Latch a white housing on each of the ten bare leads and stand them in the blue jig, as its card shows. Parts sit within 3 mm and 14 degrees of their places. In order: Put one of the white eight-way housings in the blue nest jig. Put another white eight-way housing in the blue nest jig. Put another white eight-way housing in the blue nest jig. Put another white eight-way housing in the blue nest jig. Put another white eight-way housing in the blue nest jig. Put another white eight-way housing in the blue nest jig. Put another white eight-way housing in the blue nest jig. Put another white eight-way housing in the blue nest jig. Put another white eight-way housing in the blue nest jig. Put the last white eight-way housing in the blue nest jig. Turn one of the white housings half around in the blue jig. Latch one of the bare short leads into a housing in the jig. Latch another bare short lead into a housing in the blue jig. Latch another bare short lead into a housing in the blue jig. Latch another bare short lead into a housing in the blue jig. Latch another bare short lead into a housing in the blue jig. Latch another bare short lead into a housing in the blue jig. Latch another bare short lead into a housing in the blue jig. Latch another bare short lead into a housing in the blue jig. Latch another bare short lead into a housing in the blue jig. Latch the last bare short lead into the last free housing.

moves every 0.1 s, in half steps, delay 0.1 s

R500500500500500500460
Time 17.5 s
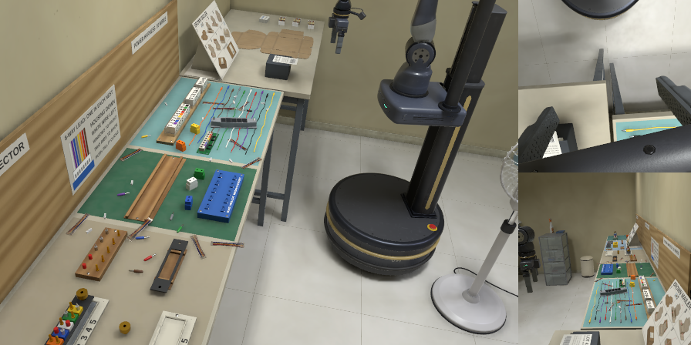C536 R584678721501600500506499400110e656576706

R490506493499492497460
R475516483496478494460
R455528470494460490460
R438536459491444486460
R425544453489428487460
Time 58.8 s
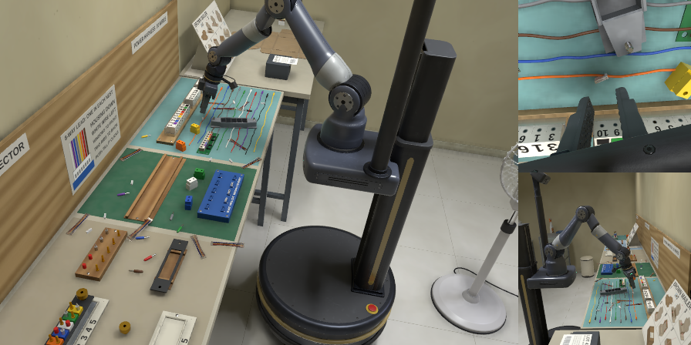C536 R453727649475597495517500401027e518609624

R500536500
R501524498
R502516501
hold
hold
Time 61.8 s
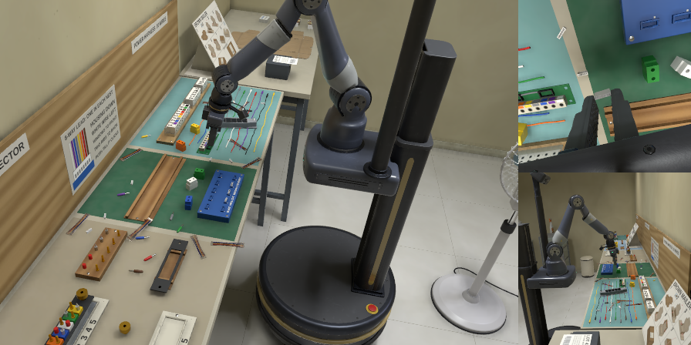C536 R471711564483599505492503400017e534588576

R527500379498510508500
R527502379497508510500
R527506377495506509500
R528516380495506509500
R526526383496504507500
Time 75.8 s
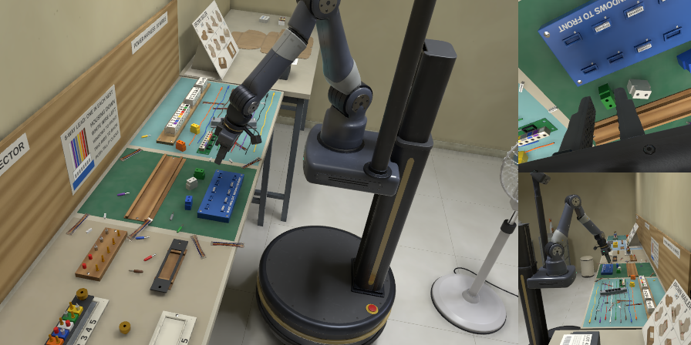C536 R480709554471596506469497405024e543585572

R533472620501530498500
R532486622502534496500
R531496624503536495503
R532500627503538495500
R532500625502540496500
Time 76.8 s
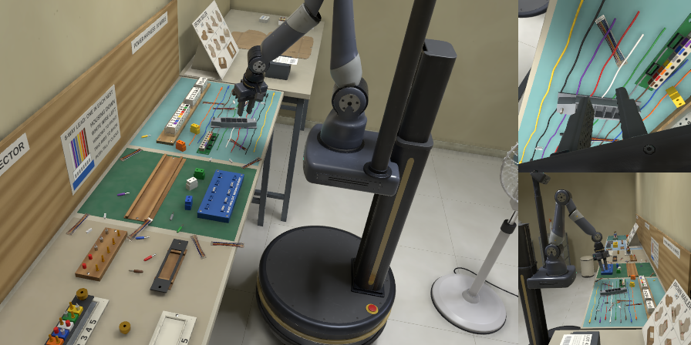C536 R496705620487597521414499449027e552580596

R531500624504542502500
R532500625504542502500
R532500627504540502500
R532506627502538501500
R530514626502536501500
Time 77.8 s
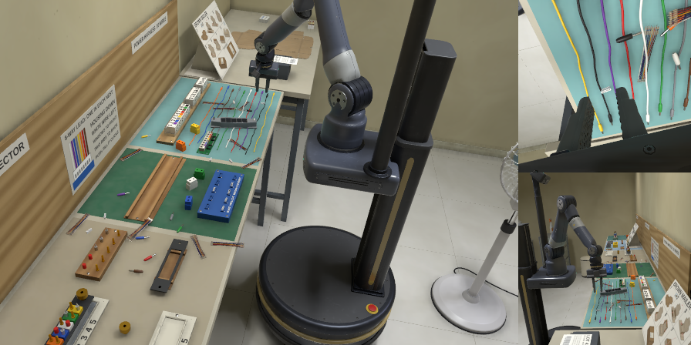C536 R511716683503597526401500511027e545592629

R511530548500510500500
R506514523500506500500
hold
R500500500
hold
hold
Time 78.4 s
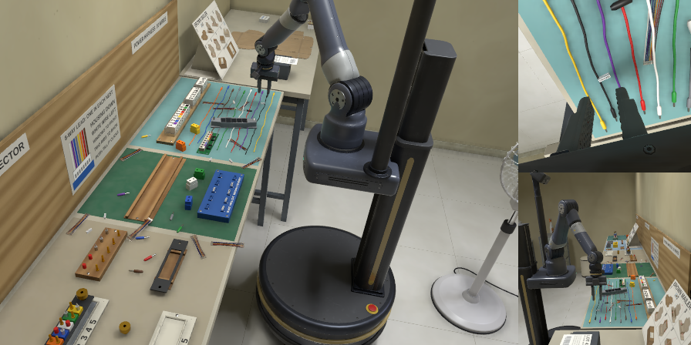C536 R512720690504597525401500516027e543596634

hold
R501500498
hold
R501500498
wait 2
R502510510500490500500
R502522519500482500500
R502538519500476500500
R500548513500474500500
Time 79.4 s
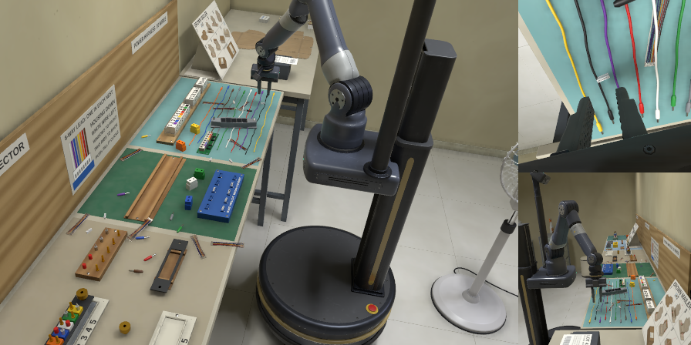C536 R513724692502597526400500507027e542599638

R501546507502482501500
R501540503
R501528498
R501518498
hold
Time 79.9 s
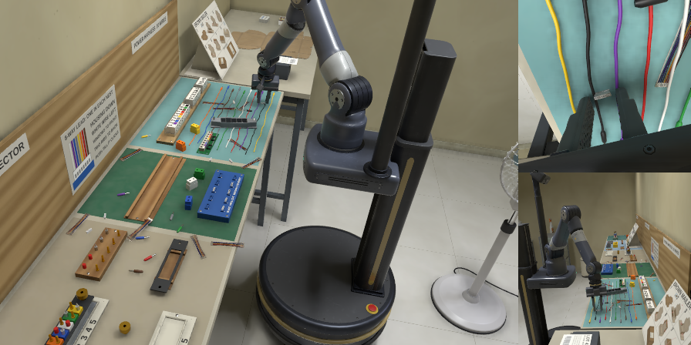C536 R513735694499596526400500497027e539605643

hold
R500498500500500500503
R501492498
R501490498
R503494499500500500470
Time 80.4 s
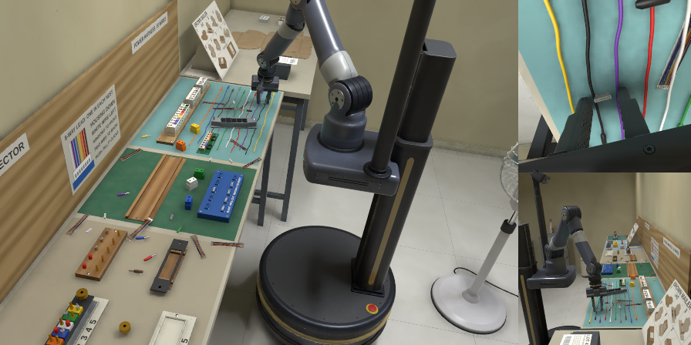C536 R513734693499596526400500496030e540604643

hold
hold
hold
hold
hold
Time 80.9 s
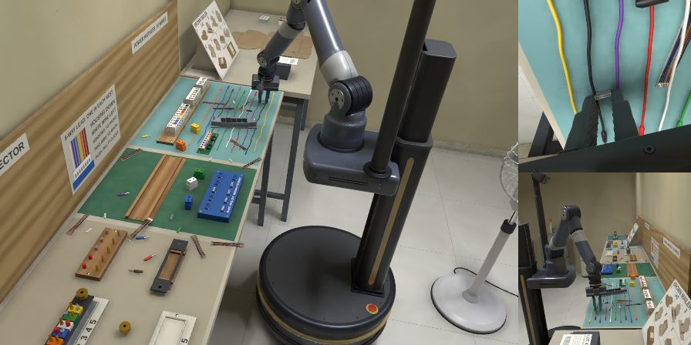C536 R513734694499596526400500496017e540604643

R500494500
R500474500
R501450498498496499500
R505434503496472495500
R512430508494446490500
R520444517492428489500
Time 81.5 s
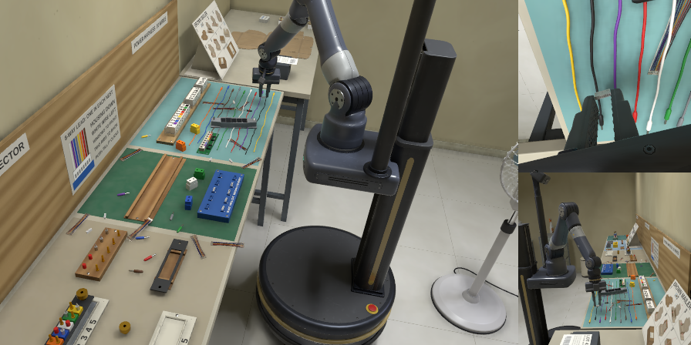C536 R513723694498597524402502482017e546597637

R527462525490420493500
R532476530490416497500
R534482531495414502500
R535484529497418505500
R534486531501422507500
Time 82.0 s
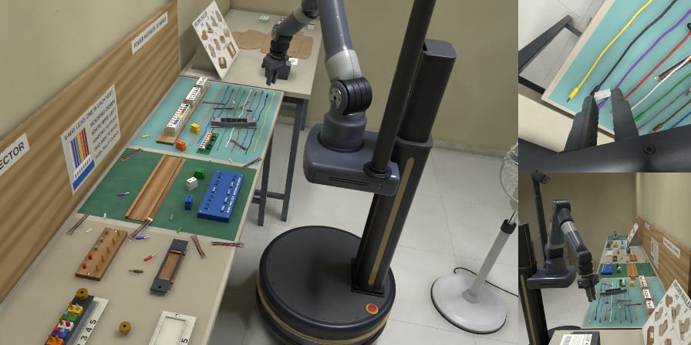C536 R521714702486598511441501419017e556596641

R532486530504432509500
R527486525503450511500
R520488517503468508500
R510494507
hold
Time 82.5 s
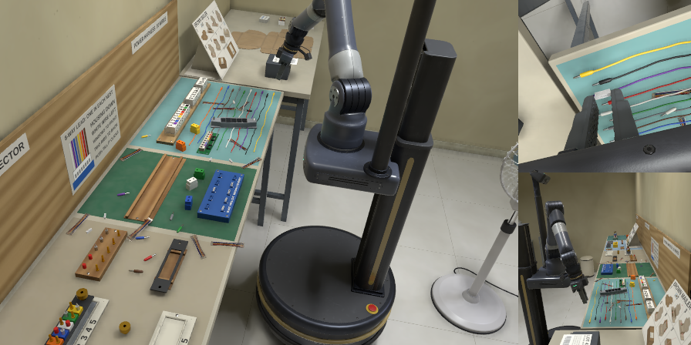C536 R528711708474597504484500401017e562597645

hold
B500501500
B500506500
B500512500
B500520500
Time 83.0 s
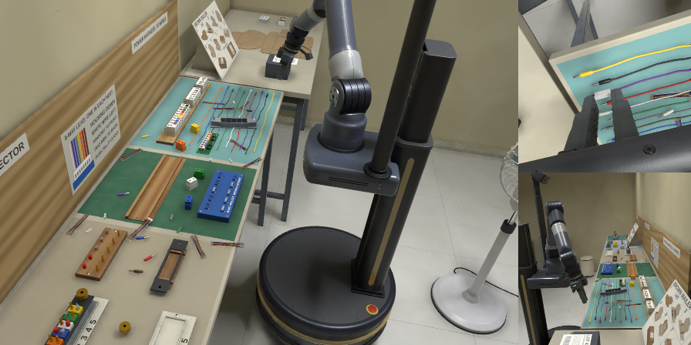C536 R527711706474597504484500401017e561597643

B500527500
B500533500
B500538500
B500544501
B500551501
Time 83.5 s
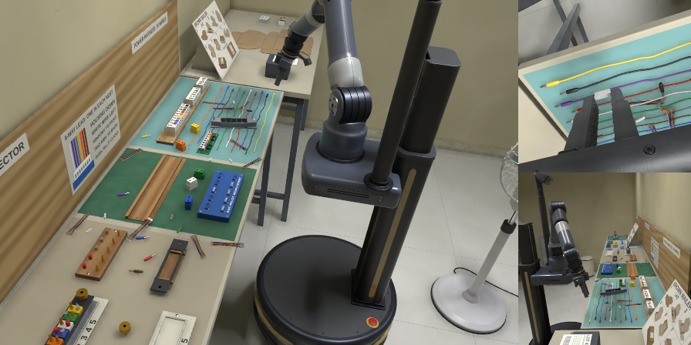C536 R524711687474597504484500401017e558597624

B501555500
B501559500
B500563500
B500565500
B501569500
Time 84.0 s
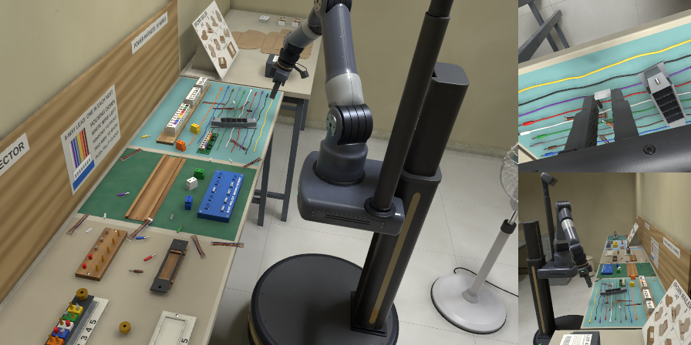C536 R519711655474597504484500401017e553597592

B501571501
B500571501
B500571500
B500571500
B500571501
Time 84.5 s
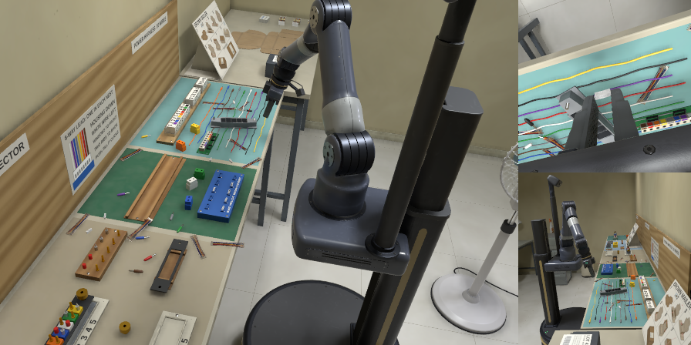C536 R512711616474597504484500401017e547597553

B500571501
B501568500
B501563500
B500561500
B500558500
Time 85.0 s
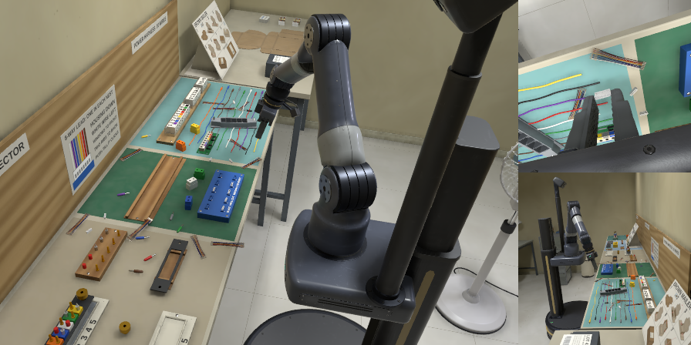C536 R506711580474597504484500401017e541597517

B500553500
B501547501
B500541501
B500535500
B500530500
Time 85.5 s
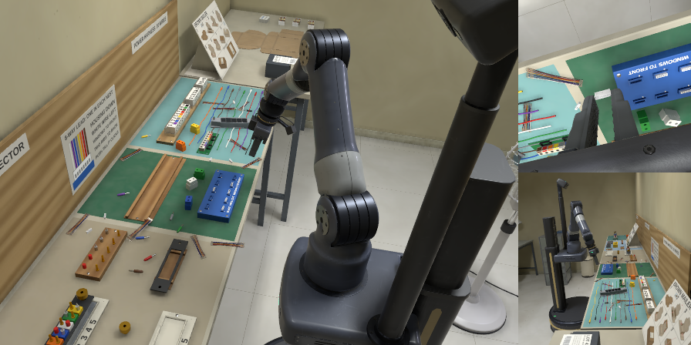C536 R503711555474597504485500401017e537597492

B501523500
B500516500
B500509500
hold
hold
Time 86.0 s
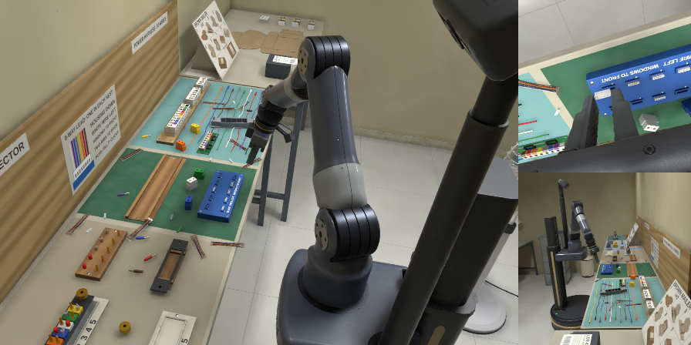C536 R501711547474597504485500401017e536597485

hold
hold
hold
R479510502
R454524506502498501500
R440542507
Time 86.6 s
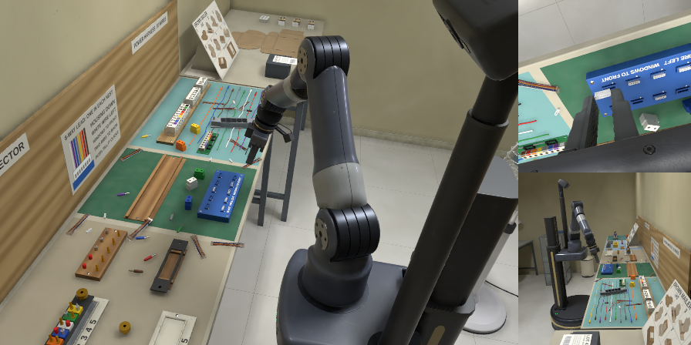C536 R498712548474597504485500401017e533599487

R442550508500502500500
R463550506
R487542500
R498522499
R501506498
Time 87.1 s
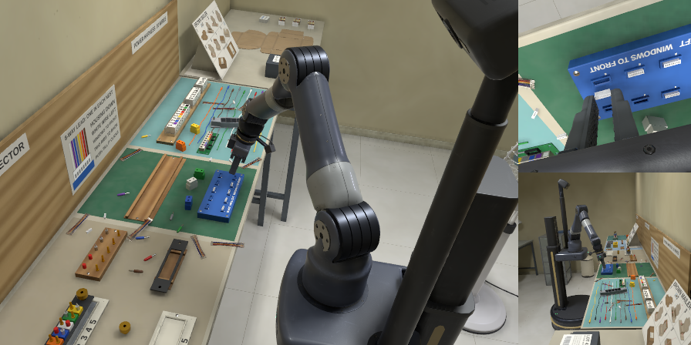C536 R488725550474597504484500401017e527607492

hold
hold
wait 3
R503506499
R504510497
R504510497
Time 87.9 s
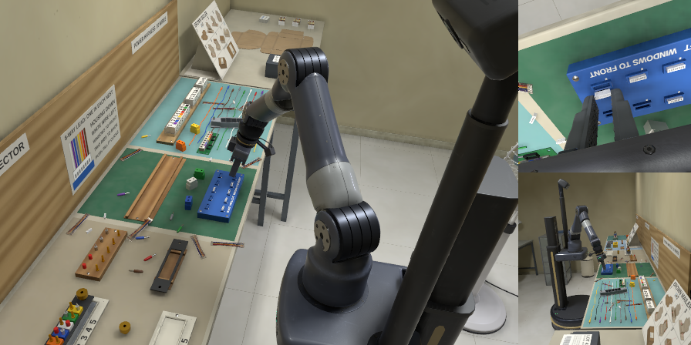C536 R488726549474597504484500401017e527608493

R501508498
R500508500498500499500
R500508500
R501506498
R501502498
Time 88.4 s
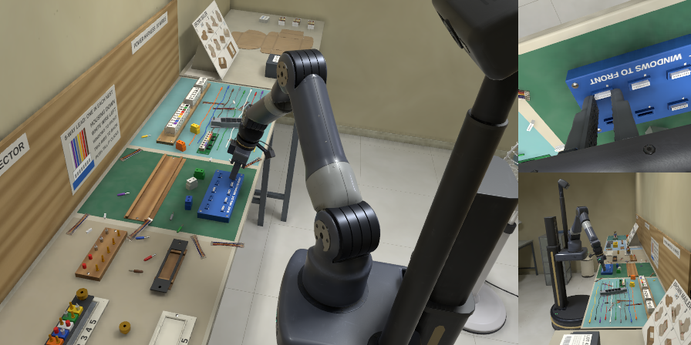C536 R489728550475597504484500401017e526609494

hold
hold
R501500498
R501498498500500500510
R501498498500500500507
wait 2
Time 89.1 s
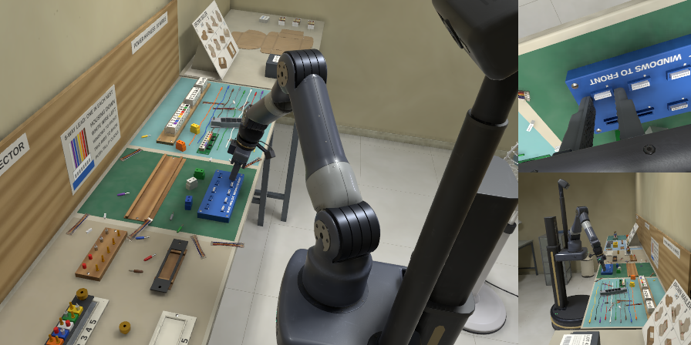C536 R489728549475597503484499401024e526609494

R499496497
R494476495502500501500
R484452487504500502500
R466434474505498503500
R449424460505498503500
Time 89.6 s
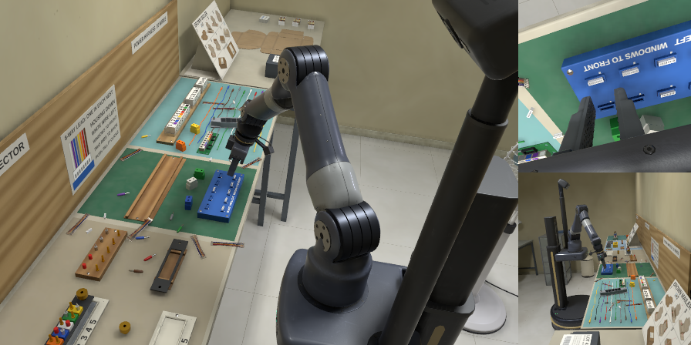C536 R485719547473596506485502401024e526603488

R432428449504498502500
R417438439502496501500
R407460432500496500500
R403478430498498499503
R400490428496498498500
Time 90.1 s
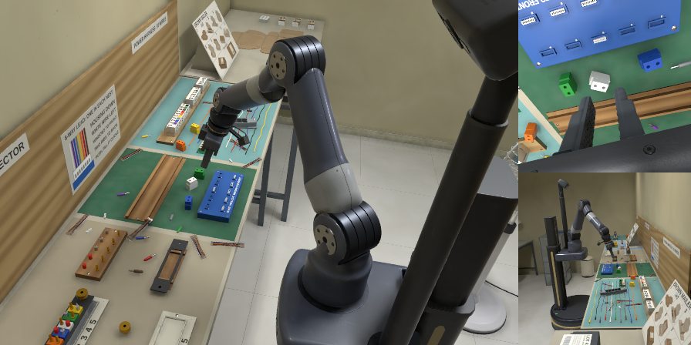C536 R462706530473596507487503401024e519596474

R400496428496498500504
R401500426496500500500
R402498427498502499500
R400498428500502500500
R402500429499502502500
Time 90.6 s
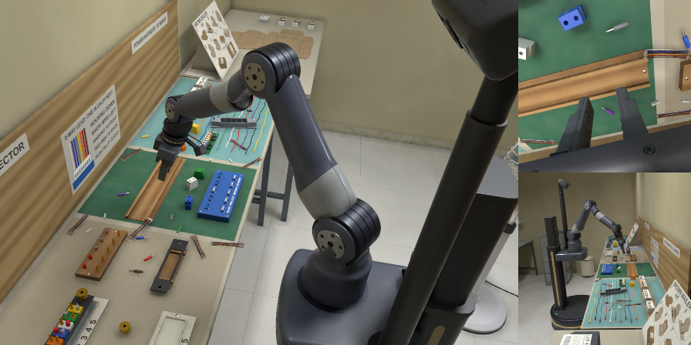C536 R435705510475597505487501401028e505599466

R404502428498504504500
R402506427
R405520431
R408536434499502502500
R421546444
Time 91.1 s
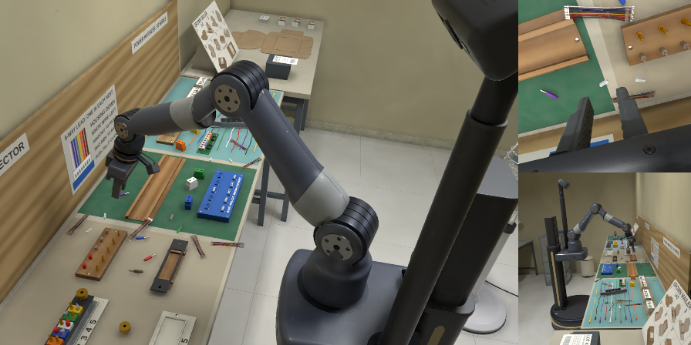C536 R408710490474596505484500401028e490609458

R436548454498500499500
R455542465
R469532477
R486514488
R497504496
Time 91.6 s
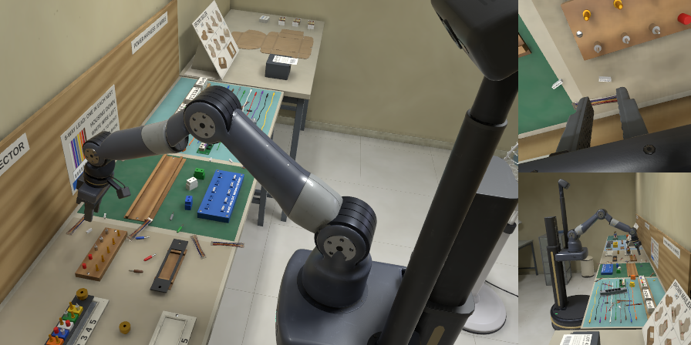C536 R396721482475597504484500401028e480619455

hold
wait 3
R504498502
hold
hold
hold
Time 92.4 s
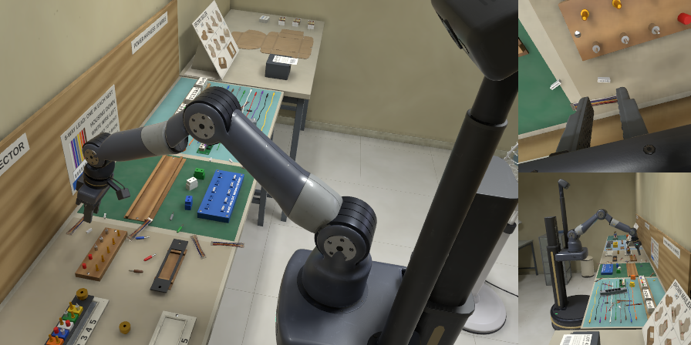C536 R397720482475597504484500401028e480619455

R492504503500510500500
R484512505500522500500
R484518505500534500500
R487520504499542502500
R489532503501540503500
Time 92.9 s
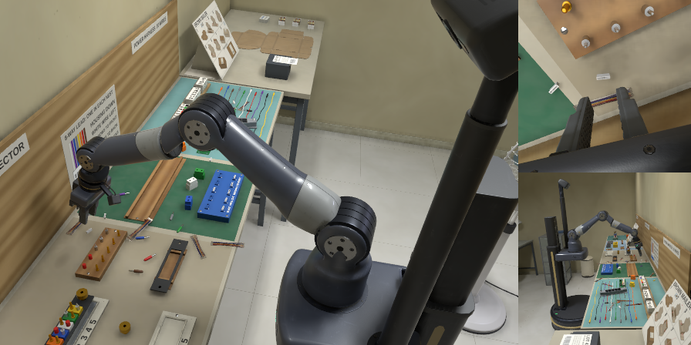C536 R393724483476597509461499408028e477624455

R493542505502530501500
R496544503500516500500
R499534502
R502524501
R503518499500500500500
